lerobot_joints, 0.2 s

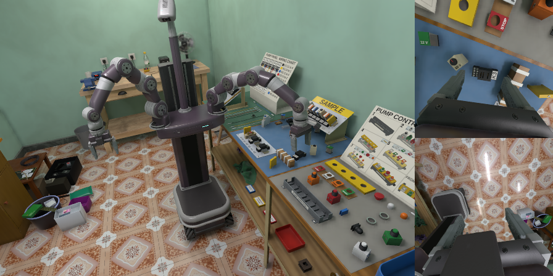R joints 60 10 20 104 0 45 -60, 241 -496 141, 0 0 -100, 0 -100 0, 94. L joints 30 50 9 62 0 52 159, 538 464 74, 10 6 -99, 16 -99 -4, 82. Torso joints 635. Base. Camera 1386 -256 776, -83 22 -51, 31 94 -10
{"right_j1.pos": 59.7, "right_j2.pos": 10.5, "right_j3.pos": 20.3, "right_j4.pos": 104.0, "right_j5.pos": 0.0, "right_j6.pos": 45.3, "right_j7.pos": -59.7, "right_grip.pos": 100, "left_j1.pos": 30.0, "left_j2.pos": 50.4, "left_j3.pos": 8.8, "left_j4.pos": 62.2, "left_j5.pos": -0.1, "left_j6.pos": 51.9, "left_j7.pos": 158.9, "left_grip.pos": 87, "t1.pos": 634.8, "forward.pos": 0.0, "left.pos": 0.0, "turn_left.pos": 0.0}

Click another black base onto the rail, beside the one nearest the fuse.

{"right_j1.pos": 59.7, "right_j2.pos": 10.5, "right_j3.pos": 20.3, "right_j4.pos": 104.0, "right_j5.pos": 0.0, "right_j6.pos": 45.3, "right_j7.pos": -59.7, "right_grip.pos": 100, "left_j1.pos": 29.8, "left_j2.pos": 53.6, "left_j3.pos": 8.5, "left_j4.pos": 60.0, "left_j5.pos": 0.1, "left_j6.pos": 53.6, "left_j7.pos": 159.5, "left_grip.pos": 87, "t1.pos": 634.8, "forward.pos": -0.1, "left.pos": 0.0, "turn_left.pos": 0.0}
